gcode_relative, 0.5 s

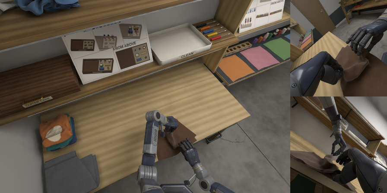R 414 18 44, 74 33 -59, 53 24 81, 38, tips 15 17 124, 21 69 125, 4 70 125, -12 73 122, -28 105 102. L 516 74 74, -8 -6 -100, -21 98 -4, 0, tips 15 -36 122, 21 -46 124, 3 -45 124, -13 -47 122, -28 -49 109. Base. Camera 139 239 1063, 55 1 -84, -1 -100 -1

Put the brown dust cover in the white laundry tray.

T1 G91 G1 X-2.4 Y-2.3 Z-4.3 A0.0 B0.0 C0.0 S22.0
T1 M100 (thumb) 0.0 6.5 0.0
T1 M100 (index) 0.0 -8.0 0.1
T1 M100 (middle) 0.0 -8.0 0.1
T1 M100 (ring) 0.0 -9.6 0.0
